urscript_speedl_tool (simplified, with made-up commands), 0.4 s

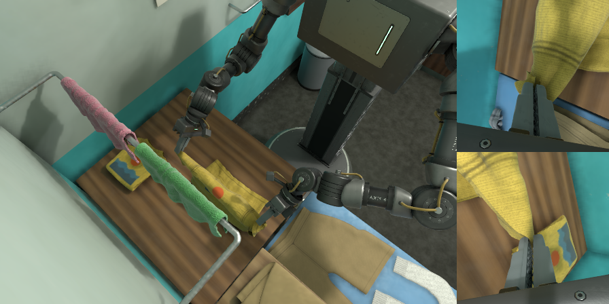R -197 978 518, -48 72 -50, -56 -69 -46, 4. L 85 978 257, -62 67 -40, 49 73 47, 2. Base. Camera 1882, -2 89 46, 100 2 0

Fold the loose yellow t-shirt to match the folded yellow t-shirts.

right: speedl(in_tool([0.003, 0.013, 0.087, 0.03, -0.03, 0.14]), a=5)
right: rq_move(241)
left: speedl(in_tool([-0.016, -0.008, 0.086, -0.07, -0.01, 0.10]), a=5)
left: rq_move(255)
set_base([0.000, 0.000, 0.000])
